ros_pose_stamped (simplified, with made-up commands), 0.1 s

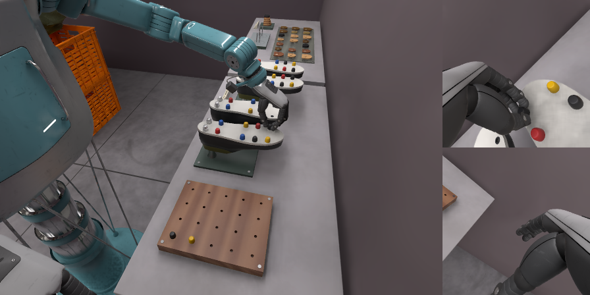R 407 -197 240, 0 0 -100, 100 0 0, 96, tips 15 -12 123, 21 106 124, 4 106 125. L 555 393 123, 0 0 -100, -100 -3 0, 7, tips 15 -34 125, 25 -57 126, 7 -57 125. Base. Camera 627 -218 586, -26 68 -68, 94 34 -1
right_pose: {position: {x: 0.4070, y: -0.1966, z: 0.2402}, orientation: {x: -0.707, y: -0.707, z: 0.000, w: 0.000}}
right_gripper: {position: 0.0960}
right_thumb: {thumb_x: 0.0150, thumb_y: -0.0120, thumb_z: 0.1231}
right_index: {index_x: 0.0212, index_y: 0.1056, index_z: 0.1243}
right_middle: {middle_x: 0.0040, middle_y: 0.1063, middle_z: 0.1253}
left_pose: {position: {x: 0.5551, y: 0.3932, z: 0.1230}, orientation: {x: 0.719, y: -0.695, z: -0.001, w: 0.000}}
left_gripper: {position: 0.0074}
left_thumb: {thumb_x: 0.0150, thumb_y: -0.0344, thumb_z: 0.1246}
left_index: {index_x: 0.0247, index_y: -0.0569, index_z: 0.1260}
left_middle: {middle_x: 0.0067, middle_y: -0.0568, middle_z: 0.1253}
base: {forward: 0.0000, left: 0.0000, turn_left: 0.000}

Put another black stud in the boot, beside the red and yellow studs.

right_pose: {position: {x: 0.4070, y: -0.1965, z: 0.2401}, orientation: {x: -0.707, y: -0.707, z: 0.000, w: 0.000}}
left_pose: {position: {x: 0.5552, y: 0.3933, z: 0.1201}, orientation: {x: 0.719, y: -0.695, z: -0.001, w: 0.000}}
left_gripper: {position: 0.0000}
left_thumb: {thumb_x: 0.0150, thumb_y: -0.0420, thumb_z: 0.1227}
left_index: {index_x: 0.0239, index_y: -0.0538, index_z: 0.1250}
left_middle: {middle_x: 0.0064, middle_y: -0.0528, middle_z: 0.1235}
